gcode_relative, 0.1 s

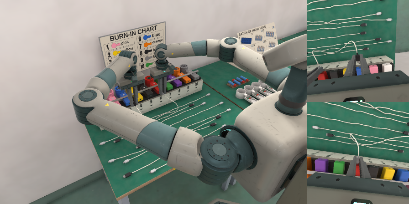R 714 30 928, -2 2 -100, -1 100 2, 12. L 658 239 973, -1 0 -100, -1 100 0, 16. Base. Camera -161 535 1657, 70 -35 -62, -49 -87 -5

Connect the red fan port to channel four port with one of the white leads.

T1 G91 G1 X0.8 Y0.0 Z0.1 A0.0 B0.0 C0.0 S0.0
T2 G91 G1 X0.0 Y0.0 Z0.0 A0.0 B0.0 C0.0 S0.0
